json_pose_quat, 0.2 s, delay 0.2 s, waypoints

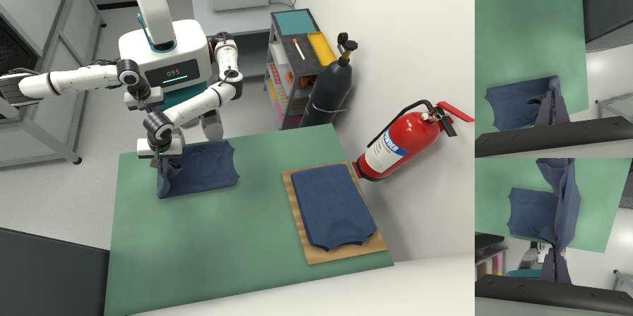R 265 -114 1077, 1 5 -100, -18 -98 -5, 4. L 478 -148 1076, -4 -26 -97, -17 -95 26, 7. Base. Camera 910 2 1823, -45 15 -88, 34 94 -2
{"right": {"position": [0.265, -0.114, 1.077], "rotation": [0.027, -0.996, 0.089, -0.002], "gripper": 0.004}, "left": {"position": [0.478, -0.148, 1.076], "rotation": [0.131, 0.987, -0.088, -0.010], "gripper": 0.007}, "base": [0.000, 0.000, 0.000]}

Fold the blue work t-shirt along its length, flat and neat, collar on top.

{"right": {"position": [0.263, -0.118, 1.077], "rotation": [0.027, -0.995, 0.097, -0.002], "gripper": 0.002}, "left": {"position": [0.475, -0.156, 1.076], "rotation": [0.133, 0.988, -0.082, -0.008], "gripper": 0.008}, "base": [0.000, 0.000, 0.012]}
